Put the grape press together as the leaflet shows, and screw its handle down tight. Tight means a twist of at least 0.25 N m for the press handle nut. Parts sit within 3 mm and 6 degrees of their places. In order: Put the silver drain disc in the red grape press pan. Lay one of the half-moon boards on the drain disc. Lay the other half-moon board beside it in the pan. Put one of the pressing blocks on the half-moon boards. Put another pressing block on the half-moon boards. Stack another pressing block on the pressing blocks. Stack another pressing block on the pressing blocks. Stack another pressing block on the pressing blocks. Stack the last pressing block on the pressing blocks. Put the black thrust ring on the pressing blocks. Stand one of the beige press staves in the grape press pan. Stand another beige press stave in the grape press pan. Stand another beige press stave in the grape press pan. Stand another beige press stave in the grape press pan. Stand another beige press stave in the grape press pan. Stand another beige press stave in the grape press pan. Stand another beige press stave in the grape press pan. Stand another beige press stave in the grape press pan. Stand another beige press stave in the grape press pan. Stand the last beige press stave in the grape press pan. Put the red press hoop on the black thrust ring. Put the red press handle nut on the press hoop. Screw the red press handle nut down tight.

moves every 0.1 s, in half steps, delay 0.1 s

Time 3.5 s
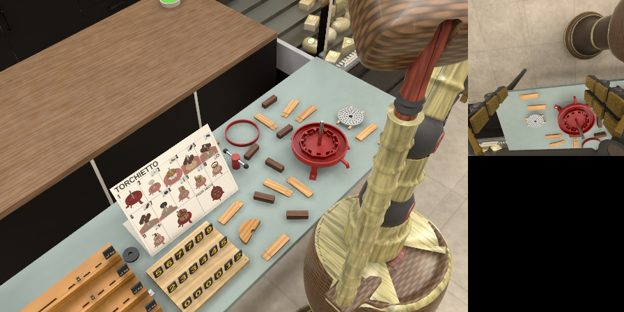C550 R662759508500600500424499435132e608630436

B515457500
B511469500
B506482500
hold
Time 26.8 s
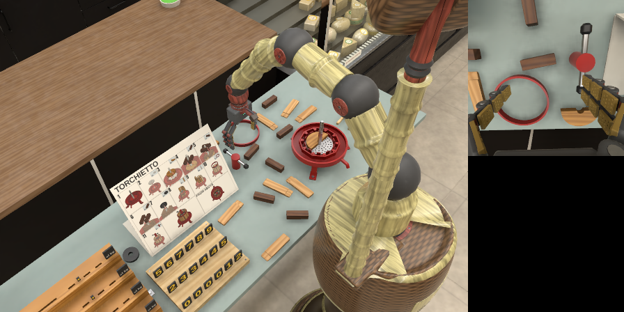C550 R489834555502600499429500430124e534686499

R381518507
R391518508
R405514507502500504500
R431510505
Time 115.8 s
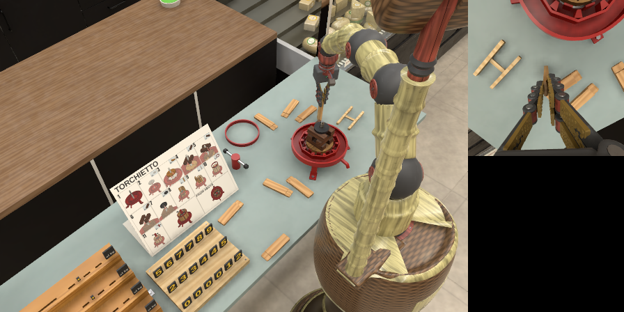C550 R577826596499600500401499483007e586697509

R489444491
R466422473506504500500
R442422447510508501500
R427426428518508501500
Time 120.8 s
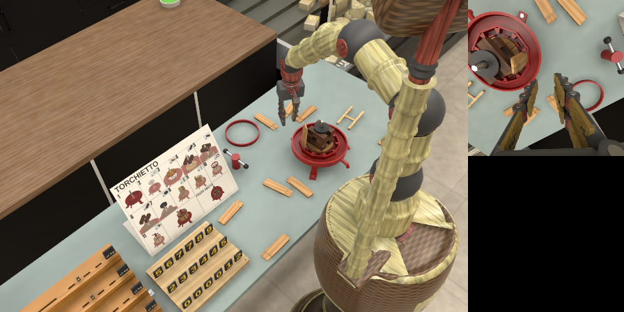C550 R534805551499600505402500480035e568667476

R408560525510494505500
R408562527512494505500
R408564527512492505500
R406564529512490505500
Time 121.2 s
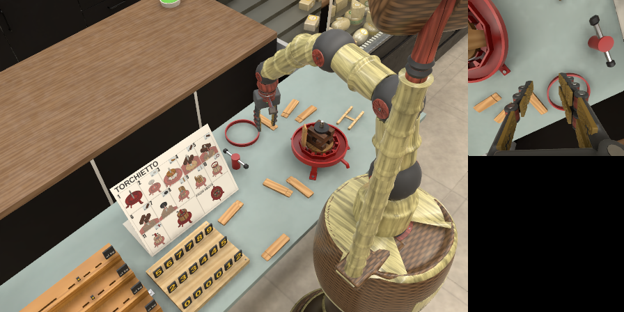C550 R514819558498599511403501476048e556679483

R410564529512490505500
R418558528512490505500
R430550523510492505500
R449534516508494505500
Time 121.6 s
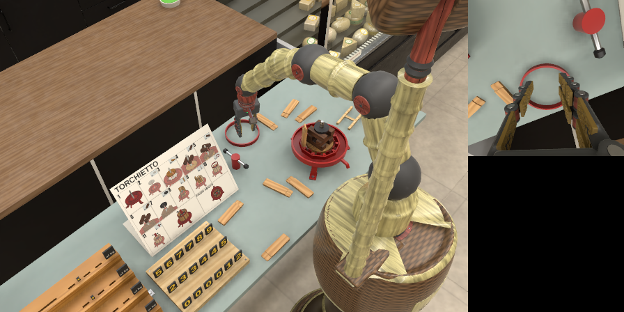C550 R494833565495598518405501469048e544694489

R469522510506496504500
R488508505
hold
hold
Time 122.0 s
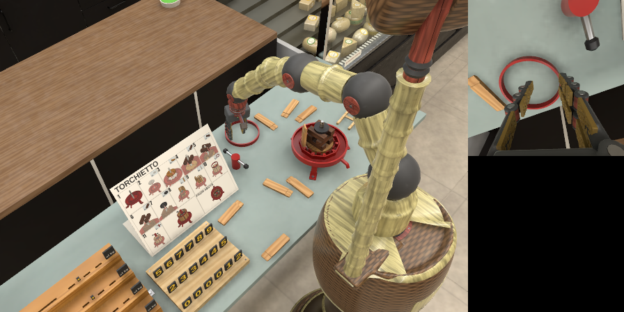C550 R486839567493597521406501466048e540701490

hold
Re498522504
hold
hold
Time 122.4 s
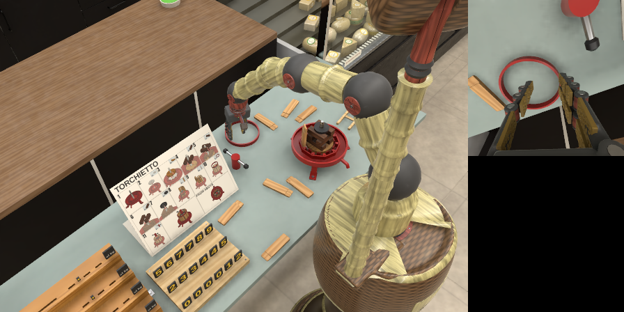C550 R486839567493597521406500466048e540701490

hold
B499496502
B498490505
B498482509
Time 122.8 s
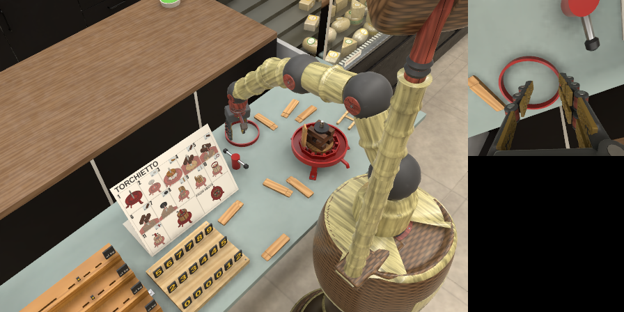C550 R486839567493597521406500466048e541701490

B497475512
B495468516
B494462519
B494456522
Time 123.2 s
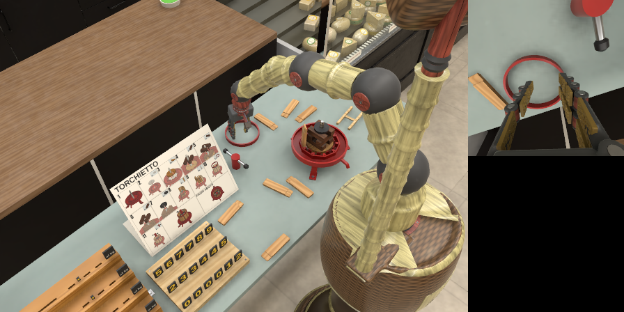C550 R490839569492597521407500463048e547701494

B494450525
B493445528
B492442530
B492439531
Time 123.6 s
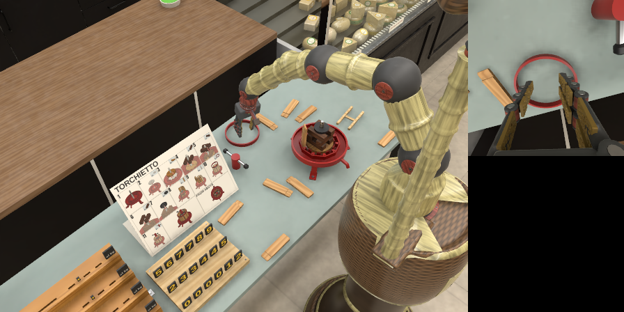C550 R496839572490597520410500456048e559701501

B492436532
B492434532
B491434533
B491434533
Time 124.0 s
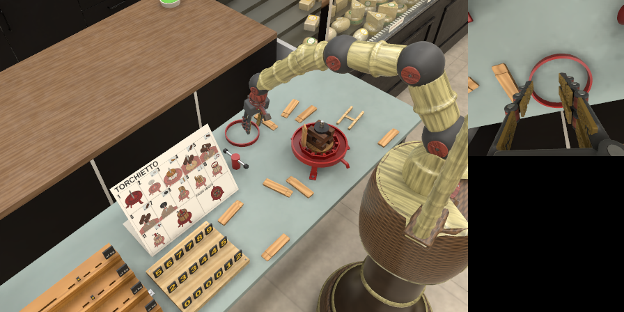C550 R505839577488597519415500448048e573701512

B492435533
B492437532
B492440530
B493443528
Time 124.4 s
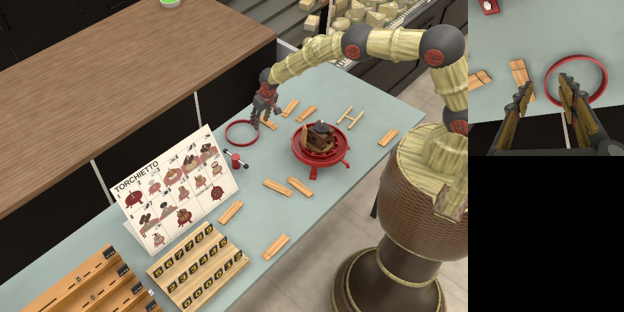C550 R514839584486597518421500439048e590701528

B493447526
B493453524
B494459521
B495464518
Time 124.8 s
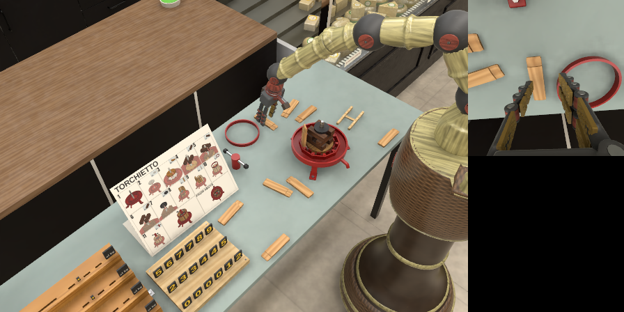C550 R519839589485597517425500434048e598701537

B496471514
B497478511
B498486507
B499493504
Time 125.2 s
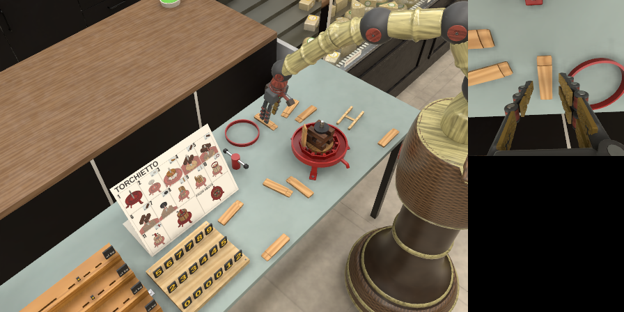C550 R522839592484597516429500430048e604701544

hold
hold
hold
hold
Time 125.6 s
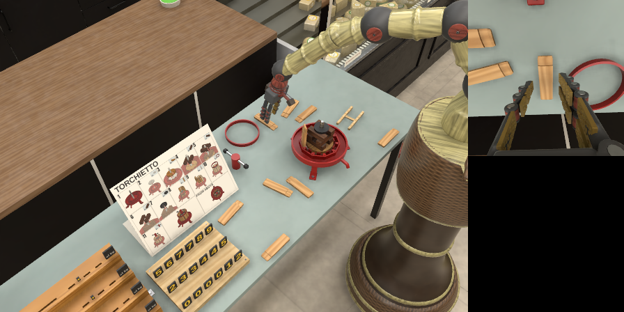C550 R522839592484597516429500430048e604701545

hold
R507514499
R508532498500502500500
R506540497
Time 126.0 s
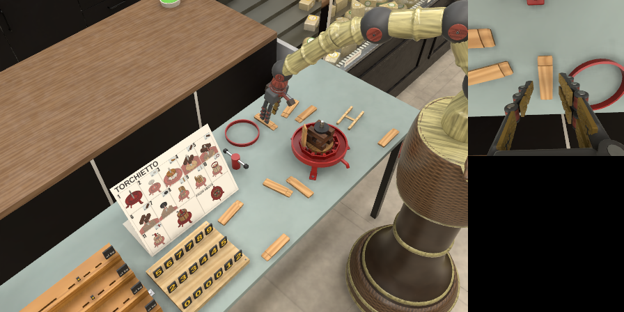C550 R523840592484597516429500430048e604702545

R500532500499500502473
R501528503
R500520504
R501510503
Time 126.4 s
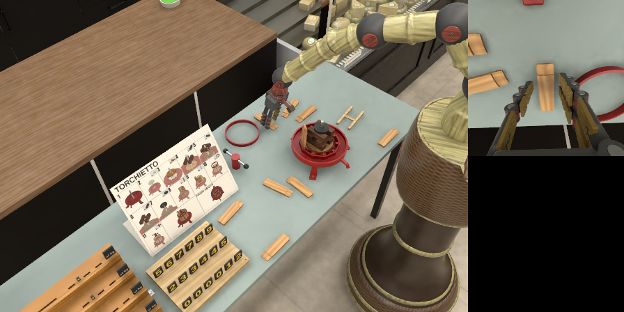C550 R523848592484598516428500430048e602708546

hold
hold
hold
hold
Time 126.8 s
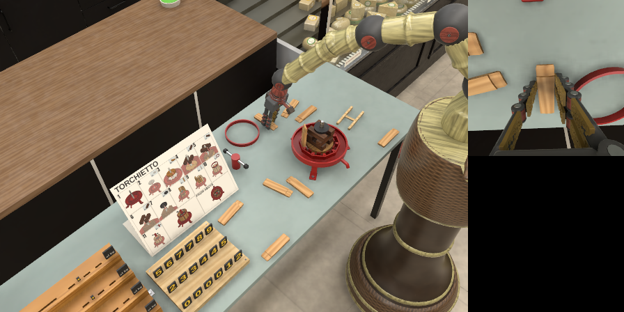C550 R523850592484597516428499430032e602709546

hold
hold
hold
hold
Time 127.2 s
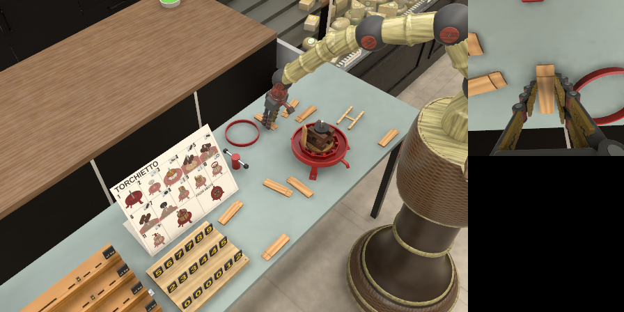C550 R523850592484597516428499430031e602709546

R503498502
R503498504
hold
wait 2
R506474497499504497500
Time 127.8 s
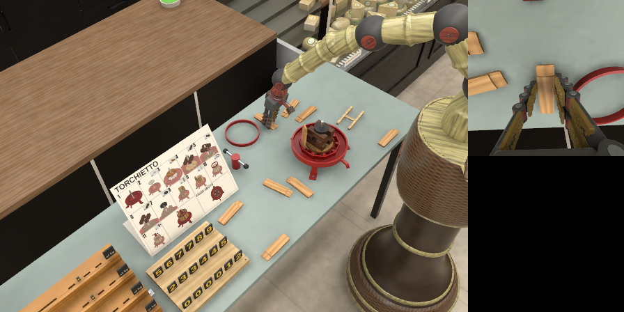C550 R523850592484597516428499430031e602709546

R515452494493508492500
R532438488475520479500
R554438477457532467500
R567434471445538463500
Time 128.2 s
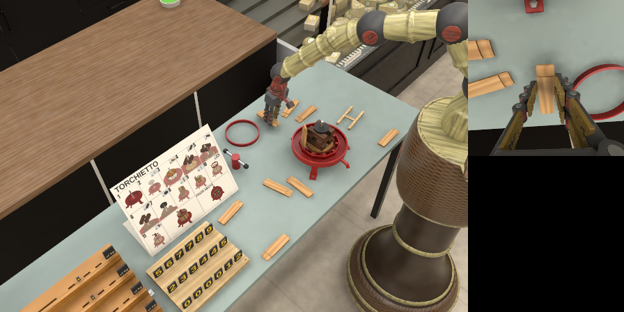C550 R526843591492599509423500436031e602704547

R571428467440540464500
R577420465435540468500
R582414464433540472500
R587412464430540477500
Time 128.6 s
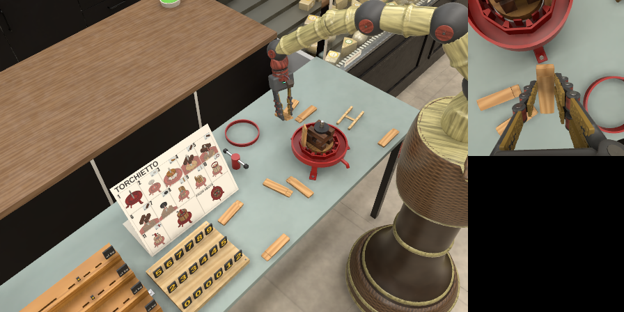C550 R540829584513594467408499461031e603702558

R588416465430540482500
R588430466429540488500e549530569
R585448467429540492500e553542564
R579478469433538497500e548560561
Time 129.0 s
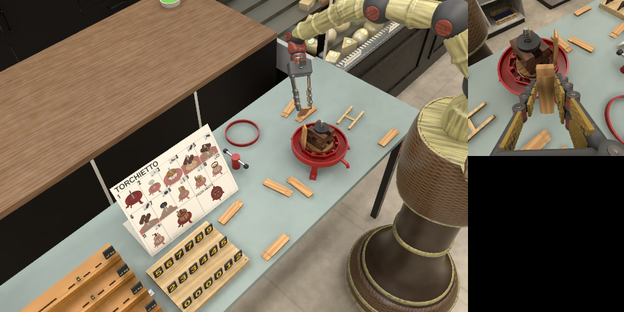C550 R558812577507565424401499490031e613701571

R567502474442532502500e544568557
R549518477457524503500e529570542
R530518483471516502500
R516510488486508501500
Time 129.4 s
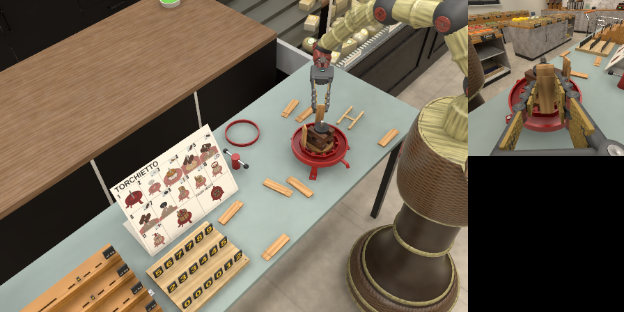C550 R572812571486529405401499514031e623712582

hold
hold
hold
hold
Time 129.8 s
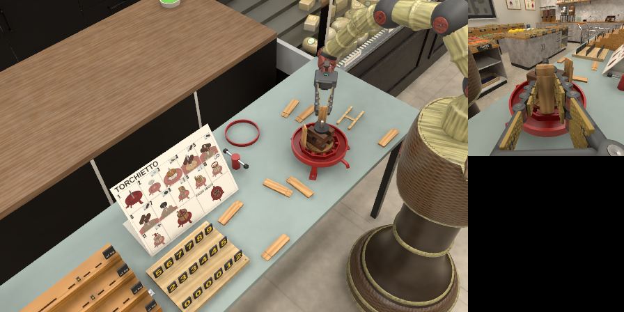C550 R574813570483522404402500518031e624715583

hold
hold
R501496494
hold
hold
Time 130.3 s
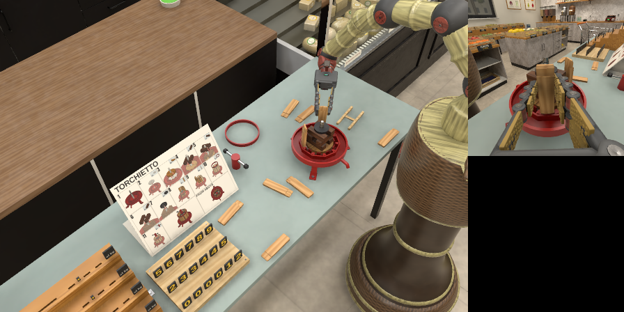C550 R574813570483522404402500518031e624715583

hold
R498498495
R497498489500502500500
R497502489
R499506493
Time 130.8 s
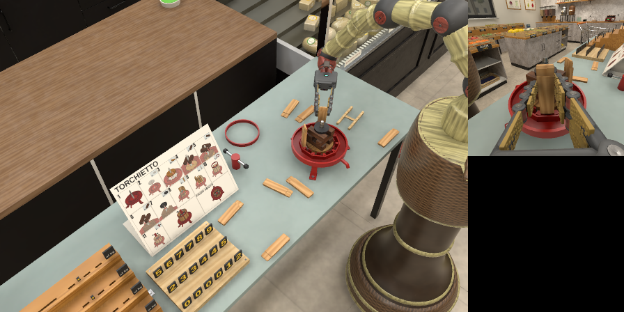C550 R573813569482522404402500518031e624715583

R501512498
R501514498
hold
R502500497
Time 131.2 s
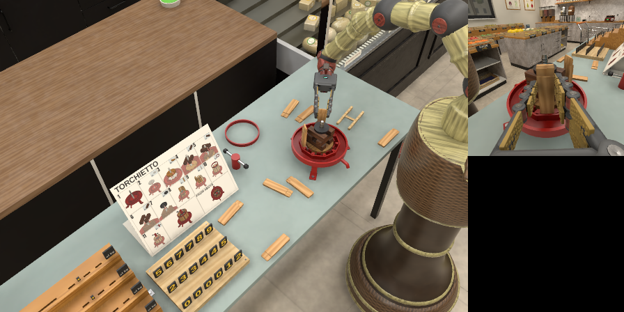C550 R573816569482522404402500518031e624717583

hold
hold
R502510497
R501522498500500500513
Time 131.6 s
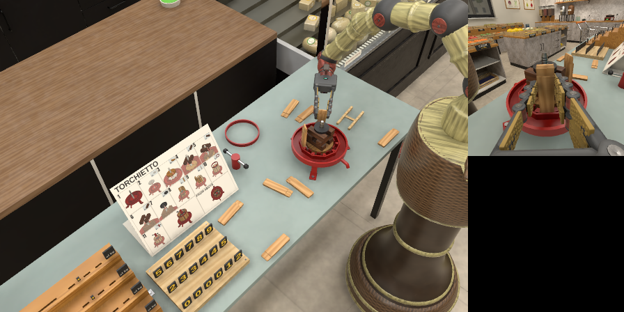C550 R573817569482522404402500518031e624717583

R499516497
hold
hold
R502496497
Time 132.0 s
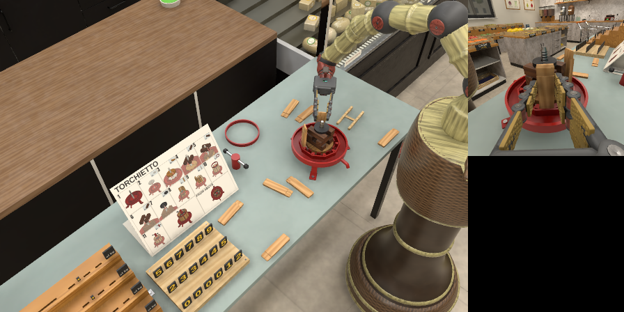C550 R573820569482522404402500518035e623721584

hold
hold
hold
R505492519
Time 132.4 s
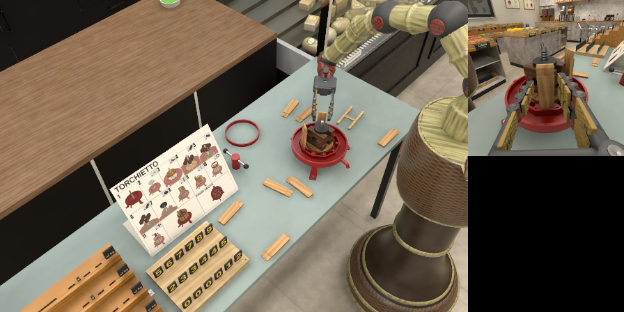C550 R573820569482522404402500518044e623720584

R506490542504500500504
R488500558524506495500
R466514557545514489500
R448522560563518485500
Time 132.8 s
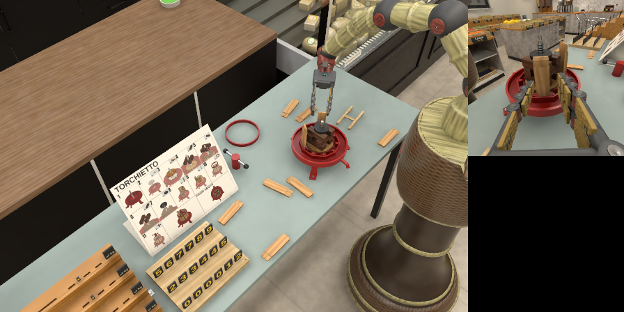C550 R572821579480533408402500521044e625719586

R441528561570520482500
R438532566572522478500
R436536570571522476500
R439536569571522471500
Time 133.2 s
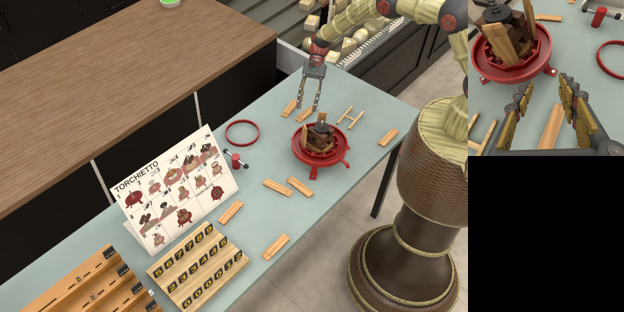C550 R559828593477575439407501536048e623702579

R442536566569522470500
R448530560565520470500
R457526552557516472500
R470518538543512480500
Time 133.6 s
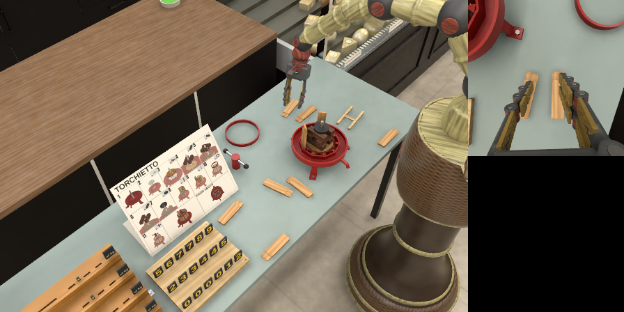C550 R547836607491598482413501550048e613696568

R483512522528508486500
R494504510516504493500
Re491526495
hold
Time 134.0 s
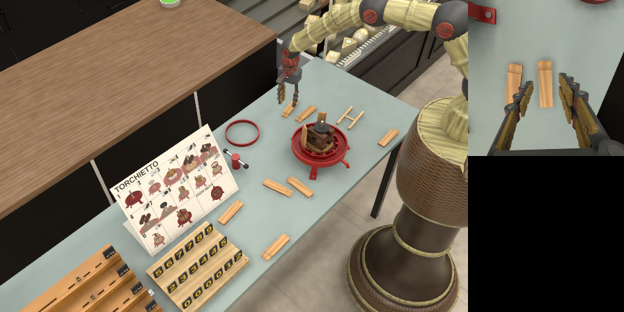C550 R544838612500600500416500554048e607699563

hold
hold
hold
R504516500
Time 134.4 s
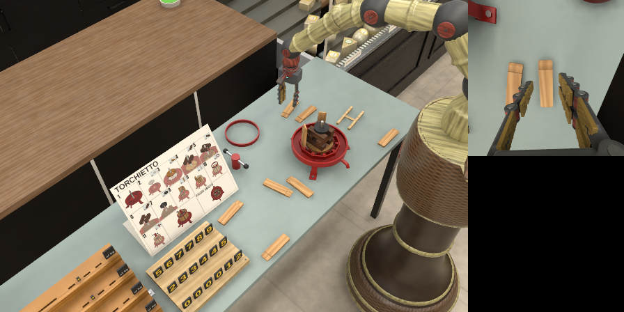C550 R544838612500600500416500554048e607699563

R505534503500502500500
R506542501
R502536501500500500473
R503528499
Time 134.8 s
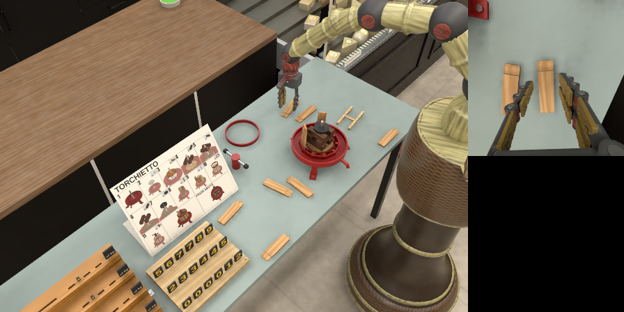C550 R544846612500600500416500555048e606704564

R504522497
R504510497
hold
hold
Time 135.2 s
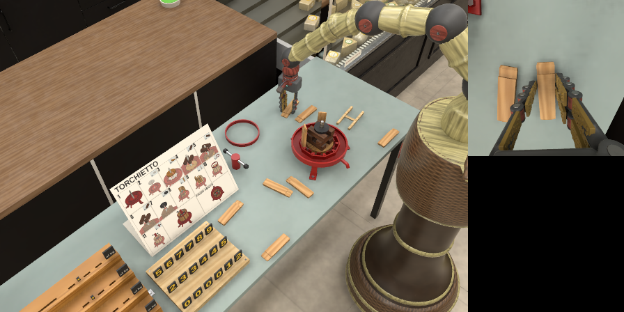C550 R544850612500600500416500554032e605708565

hold
hold
R504472497
R508446493495500504500
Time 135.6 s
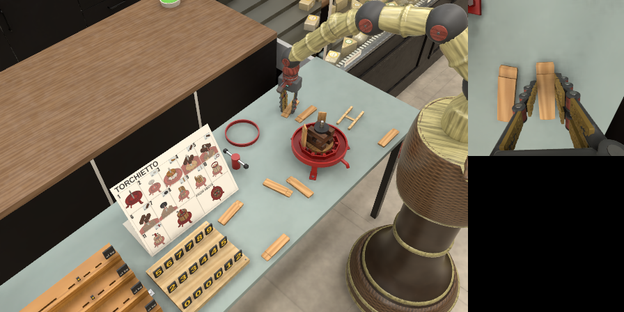C550 R545850612500600500416500555031e605708565

R533426477476496514500e540452515
R562424459457494524500e568454529
R575424443442498534500
R577430431435504539500
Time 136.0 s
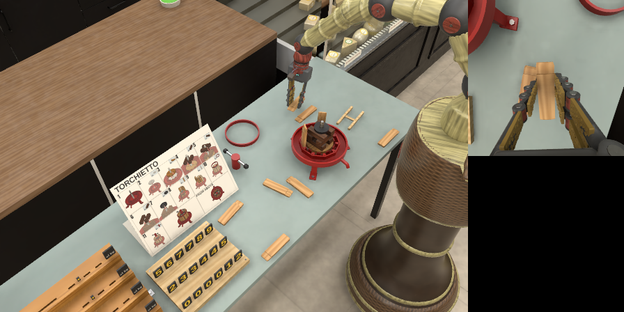C550 R553836606488597480415500553031e614696566

R573432426434512541500
R572434424435516542500
R575434423438520545500
R578436422439522548500
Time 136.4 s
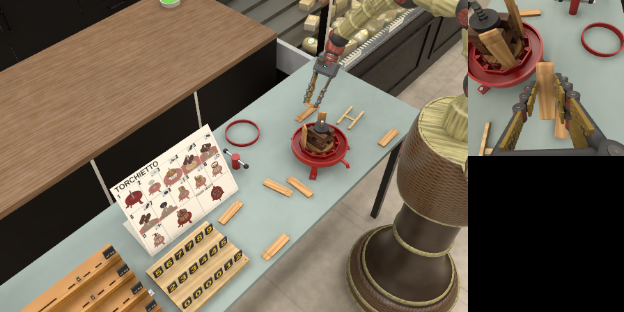C550 R568822591457571444420500561031e633691574

R581442424439520551500
R579454425441516552500
R557480422449510547500
R532504422460504539500
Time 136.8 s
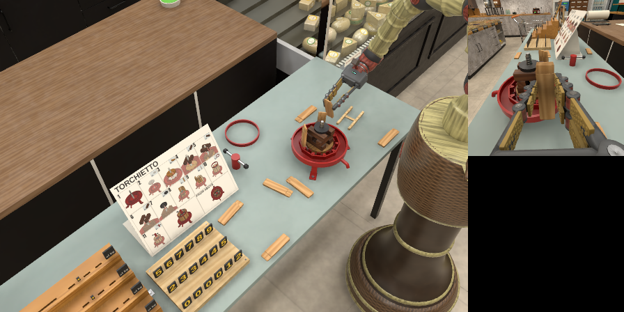C550 R585811575430524432430500572031e649697580

R511516435474500527500
R500516454485500515500
R500508475
hold
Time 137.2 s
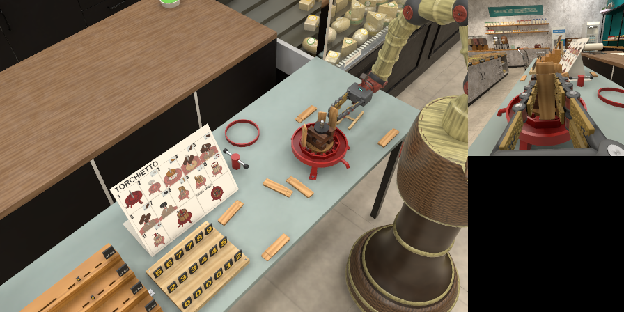C550 R586815564428500431431500572031e648713584

hold
hold
R495500493500498500500
R489502487
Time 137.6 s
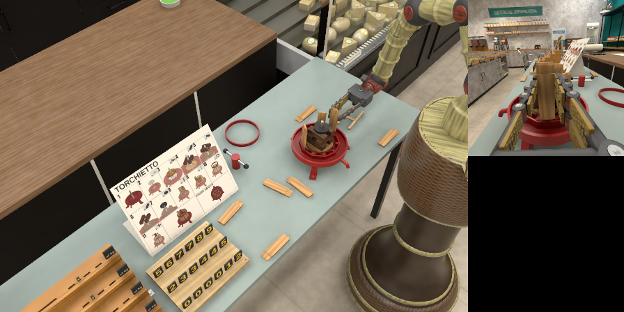C550 R587815563428500431431500572031e648714584

R492504489
R498508495
R501512498
R501514498
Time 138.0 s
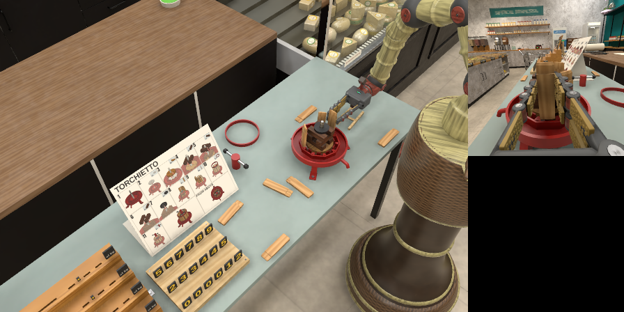C550 R585817562428500430430500572031e647716583

hold
R502502497
hold
hold
R502510497
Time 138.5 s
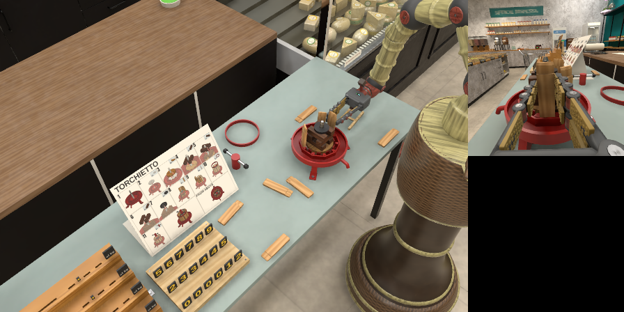C550 R585819562428500430430500572031e646718584

R502520497500498500510
R504516497500498500504
hold
hold
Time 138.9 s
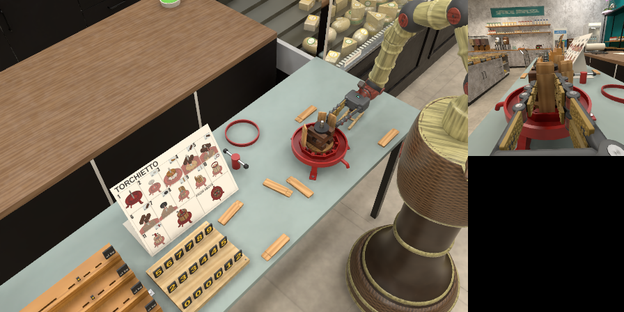C550 R585822562429499430430500571031e646721584

hold
hold
R502498497
hold
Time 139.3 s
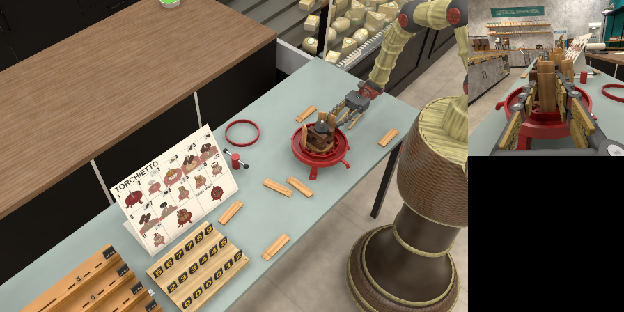C550 R585822562429500430430500571035e646721585

hold
hold
hold
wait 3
R519496515
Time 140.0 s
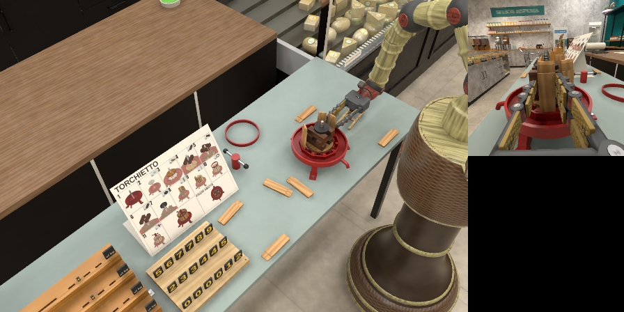C550 R585822562429500430430500571035e646721584

R530498533502500497513
R509502553516500484500e516472500
R475508562535496467500
R443510569549494454500
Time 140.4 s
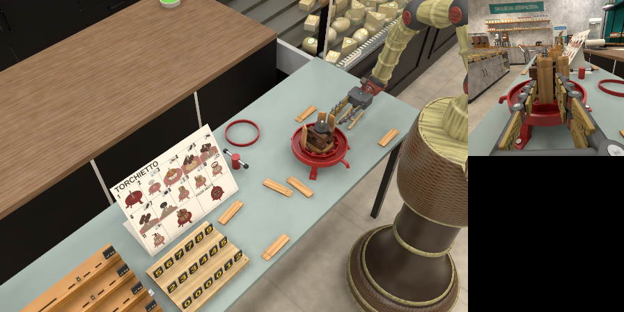C550 R588823571429511430430500571036e649714585

R431514567554494448500
R431514567560494446500
R439514564562494447500
R447516558562494447500
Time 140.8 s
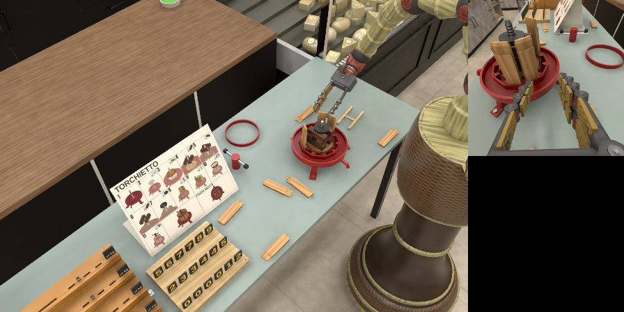C550 R575826584444555439427501568048e641698578

R455520548562496447500
R462524539561500449500
R466526532558502450500
R470526525554504452500
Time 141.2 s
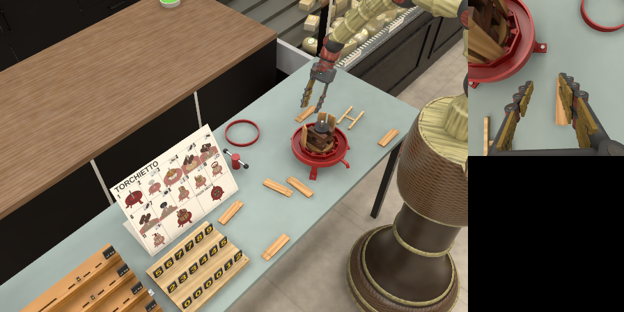C550 R565831595475592470425501566048e627686567

R474528518548506458500
R482522511539506467500
R493516508529506477500
R502508505516504488500
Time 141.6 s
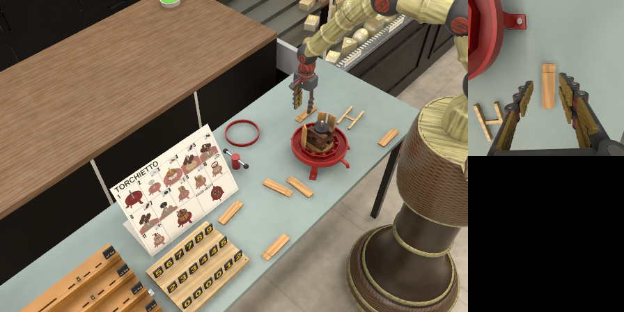C550 R559837600504600503428501569048e611687557

hold
R507498499501500498500
hold
R504500497
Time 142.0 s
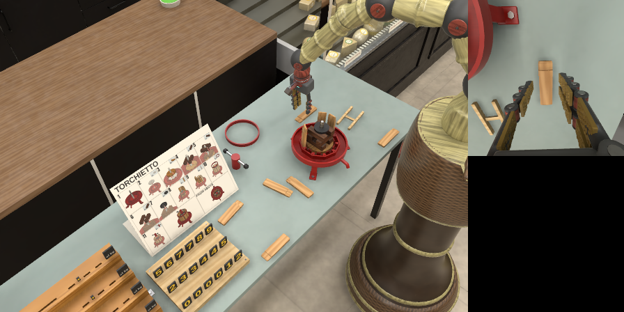C550 R558838601509599510429500570048e608689555

R505514498
R505530498501502498500
R506540501501504498500
R505538503500502500473
